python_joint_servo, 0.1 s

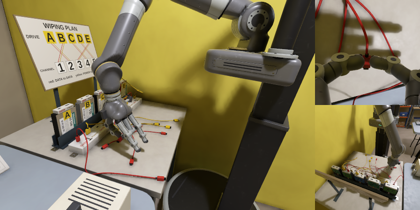R joints -27 67 30 97 -60 46 -112, 370 382 64, -11 -12 -99, -99 -8 12, 7, tips 0 -17 158, 30 98 176, 0 13 160, -30 108 170. Torso joints 863. Base. Camera -54 755 454, 52 -76 -39, -80 -59 8
arm.servo_j([-0.472, 1.174, 0.518, 1.699, -1.040, 0.806, -1.963])
arm.gripper.move(0.007)
arm.move_thumb(0.000, -0.017, 0.158)
arm.move_index(0.030, 0.098, 0.176)
arm.move_middle(0.000, 0.013, 0.160)
arm.move_ring(-0.030, 0.108, 0.170)
torso.move(0.863)
base.move(0.000, 0.000, 0.000)

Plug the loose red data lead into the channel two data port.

arm.servo_j([-0.465, 1.213, 0.505, 1.579, -0.939, 0.943, -1.880])
arm.gripper.move(0.000)
arm.move_thumb(0.000, -0.005, 0.151)
arm.move_middle(0.000, -0.005, 0.149)
